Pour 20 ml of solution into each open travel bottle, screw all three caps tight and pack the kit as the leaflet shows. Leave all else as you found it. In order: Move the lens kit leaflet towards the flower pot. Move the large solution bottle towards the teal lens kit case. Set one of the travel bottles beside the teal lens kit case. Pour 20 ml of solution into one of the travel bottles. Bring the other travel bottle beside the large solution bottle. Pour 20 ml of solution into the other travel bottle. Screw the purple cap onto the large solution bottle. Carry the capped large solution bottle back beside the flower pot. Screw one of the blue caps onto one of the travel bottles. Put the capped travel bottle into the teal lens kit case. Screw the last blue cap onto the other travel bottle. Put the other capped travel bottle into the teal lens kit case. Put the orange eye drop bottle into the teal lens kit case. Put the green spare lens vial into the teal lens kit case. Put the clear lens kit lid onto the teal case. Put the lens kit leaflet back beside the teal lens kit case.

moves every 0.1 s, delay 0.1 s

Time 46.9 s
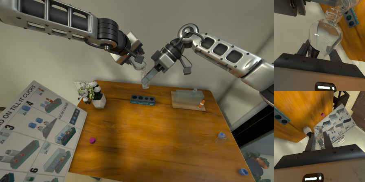C545 R506570336434572477486459410026e590543295 L500560366537566565427564476060e421497298

hold
L500502500498500499500
L500505499495500498500
L500506500494500498500
L500505500494500498500
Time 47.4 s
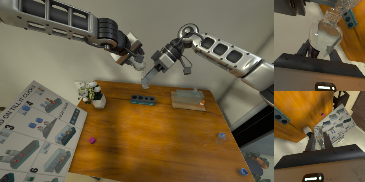C545 R506570336434572477486459410026e590543295 L500561366538569562428564473060e421497298

L501503499
hold
hold
hold
hold
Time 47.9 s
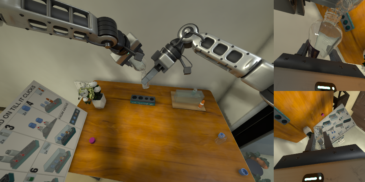C545 R506570336434572477486459410026e590543295 L500562366539570559429564470060e421498299

hold
hold
hold
hold
hold
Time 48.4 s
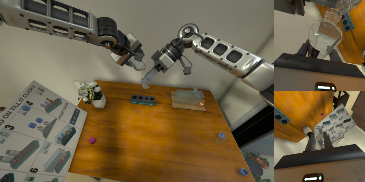C545 R506570336434572477486459410026e590543295 L500562366539570559429564470060e421498299

hold
hold
L499497500503500501500
L499494500506500502500e502494498
L500493500506500502500e503494498
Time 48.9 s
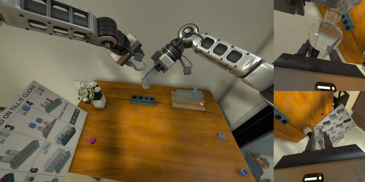C545 R506570336434572477486459410026e590543295 L500562366538569561428564472060e421496298

L501494500505500502500
hold
hold
hold
hold
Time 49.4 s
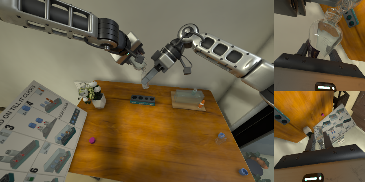C545 R506570336434572477486459410026e590543295 L500560366537566565427564476060e422496298

hold
hold
hold
hold
L500502500498500499500
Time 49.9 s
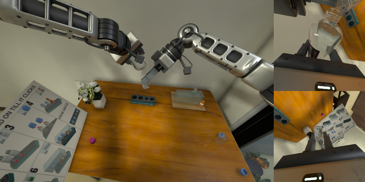C545 R506570336434572477486459410026e590543295 L500560366537566565427564476060e422496298

L500504500495500498500
L500505500494500498500
L500505499495500498500e498506502
L500503499497500498500
hold
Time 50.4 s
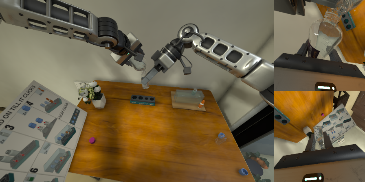C545 R506570336434572477486459410026e590543295 L500562366539570560429564471060e421497298

hold
hold
hold
hold
L500500500
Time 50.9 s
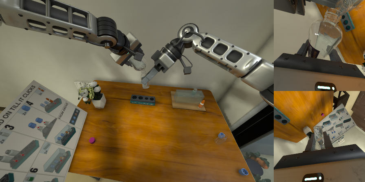C545 R506570336434572477486459410026e590543295 L500562366539570560430565471060e421497298

hold
hold
hold
hold
hold
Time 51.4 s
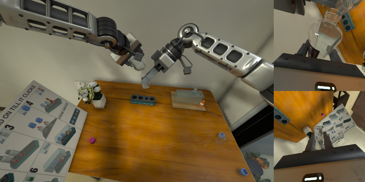C545 R506570336434572477486459410026e590543295 L500562366539570560430565471060e421498298

hold
hold
hold
R497507500505503501500 L498501504496500499500
R494517501512506503500 L496502509492500497500
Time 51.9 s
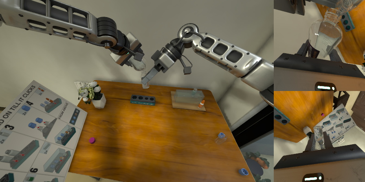C545 R506570336434572479486460410026e591544294 L500562366540570559430564470060e421498299

R492530501516509504500 L495503514488500495500
R491540501518510505500 L494504517486500494500
R492549500515508505500 L494503514488500495500
R494555500511506503500 L496502508492500497500
R495558500509505502500
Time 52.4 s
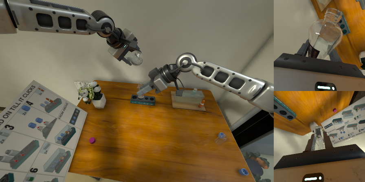C545 R502591336427568509474484405026e598557285 L497564373546578543435562456060e420507302

R496559500509505502500 L500500501
R497559500509505502500 L500500500500500500500
R497557500508505502500
R497548500506503502500
R499536500504502501500
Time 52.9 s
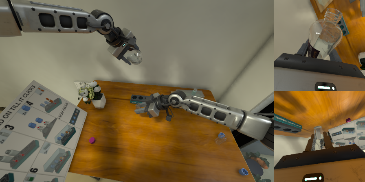C545 R500622336426563525466498406026e594572277 L497564374546578542436562455060e420508302

R500525501
R500518501
R500511500
R500507500
L500499500
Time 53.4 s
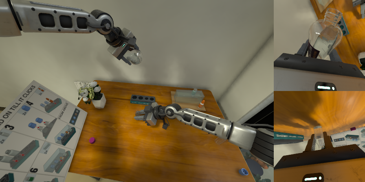C545 R499633336426561528465500406026e591576276 L497564374546578542436562455060e420508302

R500500500
hold
hold
hold
hold
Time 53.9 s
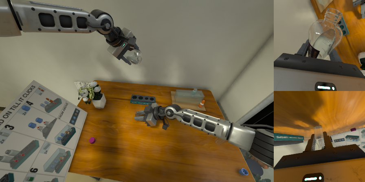C545 R499634336426561528465500406026e591576276 L497564374546578542436562455060e420508302

hold
R500500500500500500520
hold
hold
hold
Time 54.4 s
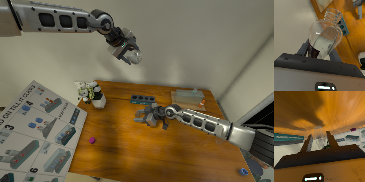C545 R499634336426561528465500406046e591576276 L497564374546578542436562455060e420508302

hold
hold
R507494497
R514488494
R523481492
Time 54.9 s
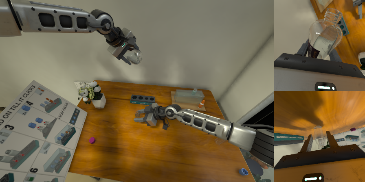C545 R501632335426562528465500406046e595575274 L497564374546578542436562455060e420508302

R529476490e530481489
R536469492500498500500
R541467495500496499500
R547473495500492499500
R552482492500489499500
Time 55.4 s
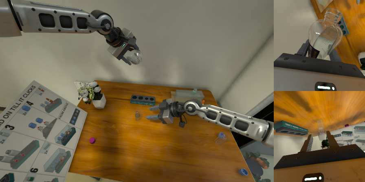C545 R520617331426562525468501405046e611563267 L497564374546578542436562455060e420508302

R556491490500488499500
R558497487500486498500
R559500486500486498500
R559500487500486498500
R560500486500486498500
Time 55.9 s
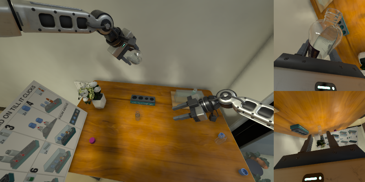C545 R552614325424565507492501400046e620557257 L497564374546578542436562455060e420508302

R560499486500486498500
R560500487500486498500
R560500487500486498500
R560500486499486498500
R559501486499485497500
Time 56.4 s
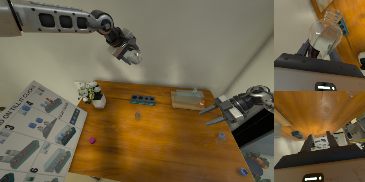C545 R585613318427567488518502402046e622553257 L497564374546578542436562455060e420508302

R554509484500485497500
R546518482500485497504
R532525483500486497500
R518525486500489498500
R508517491499494498500
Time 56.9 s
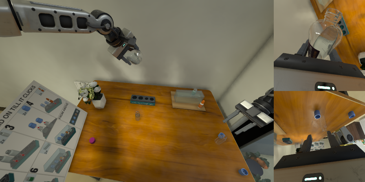C545 R609620310435570470543501410050e616556265 L497564374546578542436562455060e420508302

hold
hold
hold
R500500500500500500500
hold
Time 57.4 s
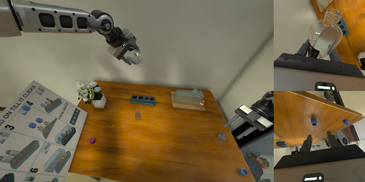C545 R610623308437571468546500411050e615556266 L497564374546578542436562455060e420508302

hold
R496505498
R490510495
R485515492
R482518491
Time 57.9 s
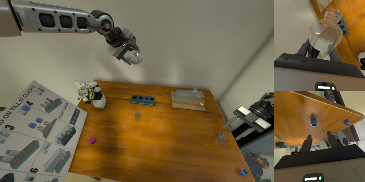C545 R607626306437571468546500411050e616558263 L497564374546578542436562455060e420508302

R483518491
R486516493
R490512495
R493508497
R497503498
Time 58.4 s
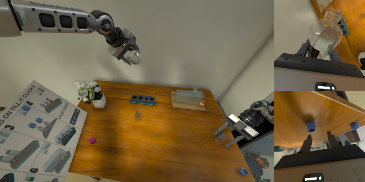C545 R599635303437571468546500411050e617561260 L497564374546578542436562455060e420508302

hold
R500500500
hold
R500500500500500500460
R500500500500500500460
